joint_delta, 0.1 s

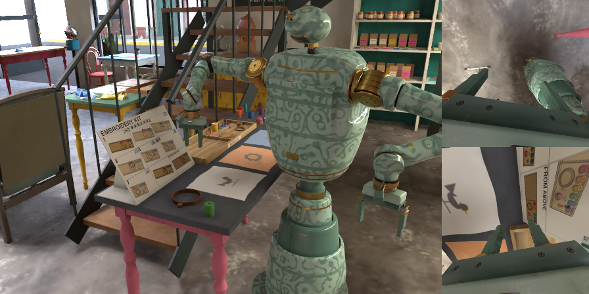R joints 47 96 -63 130 105 -86 38, 292 -413 958, -1 -1 -100, 42 -91 0, 52. L joints -42 76 19 132 89 -90 64, 259 402 891, 0 0 -100, 0 -100 0, 110. Torso joints 370. Base. Camera 1300 796 1520, -65 -67 -35, -71 70 -2

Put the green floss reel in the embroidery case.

R517392535473523392598500 L500499500500500500499500 B500500500
